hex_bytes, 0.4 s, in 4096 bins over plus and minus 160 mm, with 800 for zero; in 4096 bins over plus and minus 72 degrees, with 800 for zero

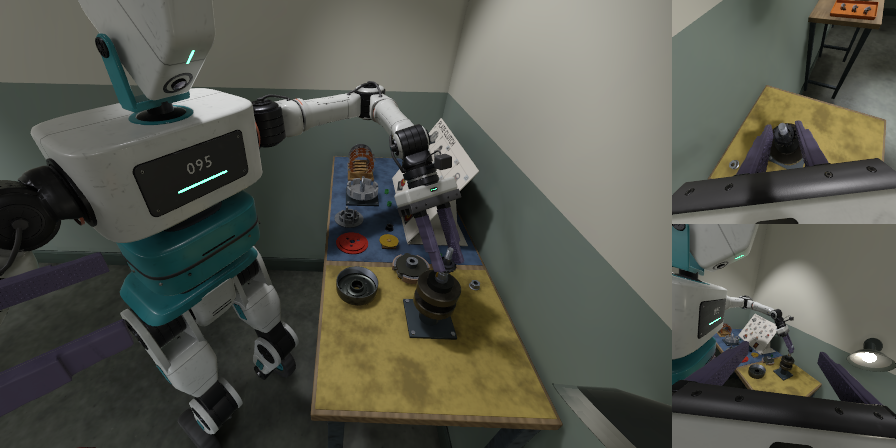R -229 247 199, 76 7 65, 65 -14 -75, 128. L 238 449 460, 31 76 -57, -88 0 -47, 42. Base. Camera 649, 1 61 79, 100 -1 0

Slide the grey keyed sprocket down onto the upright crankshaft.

8008008008008008000007767FC89D800800800BFA800800800
